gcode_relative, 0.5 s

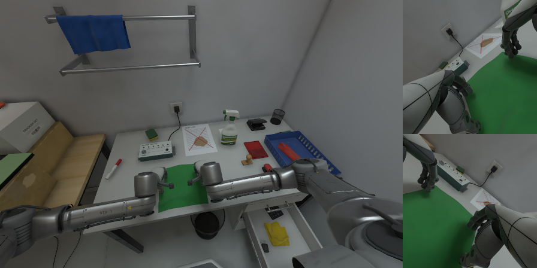R 540 -90 775, 0 1 -100, 100 9 0, 63, tips 12 11 134, 25 90 135, 7 90 135, -11 91 132. L 542 97 776, 0 0 -100, -99 11 0, 64, tips 12 -11 134, 25 -90 135, 7 -91 136, -11 -91 131. Base. Head -11 43. Camera 137 -17 1474, 72 -15 -68, -20 -98 0

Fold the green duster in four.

T1 G91 G1 X-0.2 Y0.3 Z-21.3 A-0.2 B-0.3 C-0.2 S63.0
T2 G91 G1 X0.0 Y0.4 Z-21.5 A0.1 B-0.2 C0.0 S64.0
